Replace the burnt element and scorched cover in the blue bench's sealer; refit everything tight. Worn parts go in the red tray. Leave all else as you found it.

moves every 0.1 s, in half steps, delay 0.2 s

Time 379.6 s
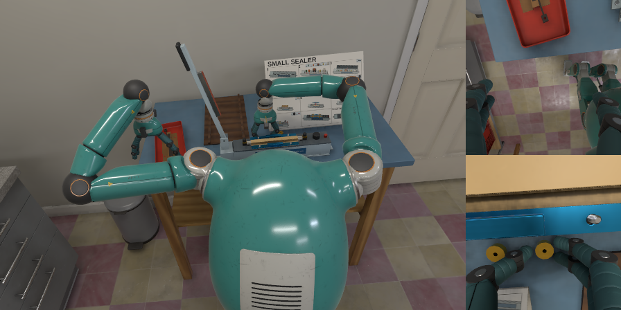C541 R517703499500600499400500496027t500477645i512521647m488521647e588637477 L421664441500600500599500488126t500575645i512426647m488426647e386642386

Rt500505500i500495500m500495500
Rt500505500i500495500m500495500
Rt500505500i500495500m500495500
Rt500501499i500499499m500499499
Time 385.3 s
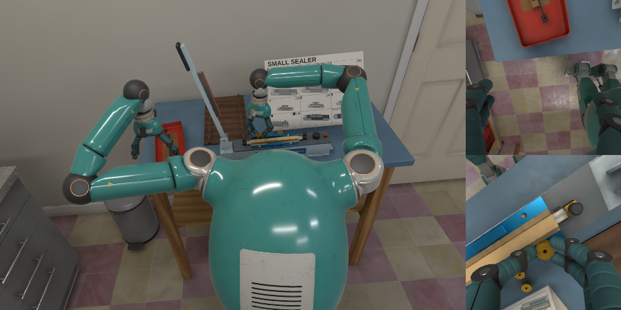C541 R510686486497600499411498545015t500483645i512516646m488516646e585626473 L421664441500600500599500488126t500575645i512426647m488426647e386642386

R498482502504492496500t500500499i500499500m500499500e487480493
R498484502504452498500t500499500i500501500m500502500
R500496500502408500500t500497500i500503500m500504500
R500502502502388500500t500497501i500504500m500504500e499524510
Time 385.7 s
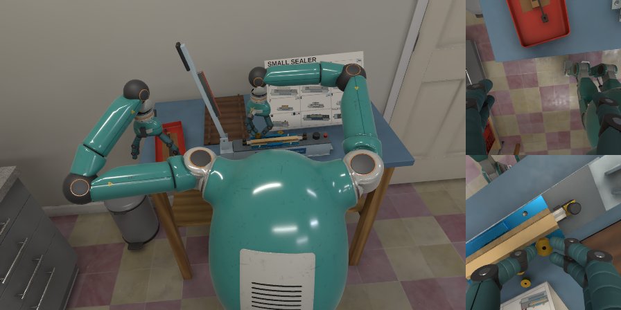C541 R510683487499600500408499539014t500484644i512515646m488515646e584624473 L421664441500600500599500488126t500575645i512426647m488426647e386642386

R500502502502384500500t500497501
R500500500502382500500
R500500500502382502500e499522508
R498500500502384502500t500503499i500498500m500498500
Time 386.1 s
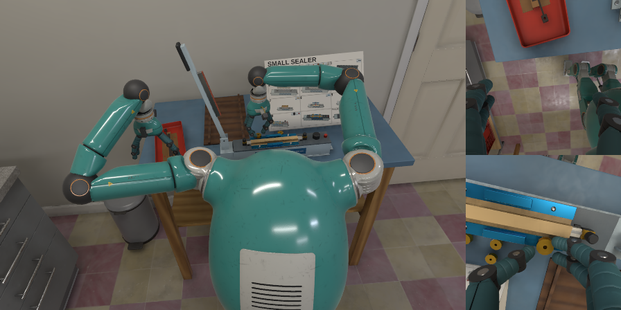C541 R510684487500600500409500458021t500480645i512519646m488519646e584628475 L421664441500600500599500488126t500575645i512426647m488426647e386642386

R498500500502384500500t500502500e496518506
R498502500502384500500t500503499
R498500500502384500500t500500501e494520506
R500502500502384500500t500503500i500498500m500498500
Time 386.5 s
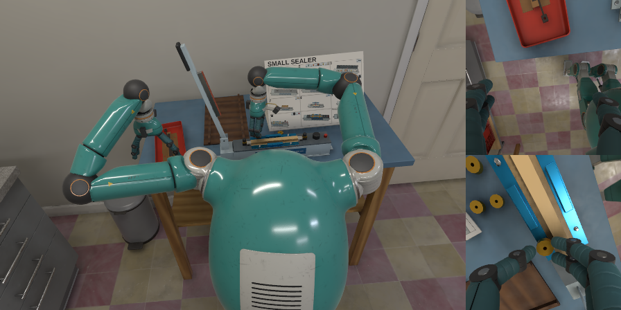C541 R509683487500600500462500407019t500481645i512518646m488518646e584633476 L421664441500600500599500488126t500575645i512426647m488426647e386642386

R500500500502384502500t500499501i500501501m500501501e496514504
R498500500502382502500i500501500m500501500
R498500500502390500500t500499500i500501500
R500508498500432500500t500501500i500499500m500499500
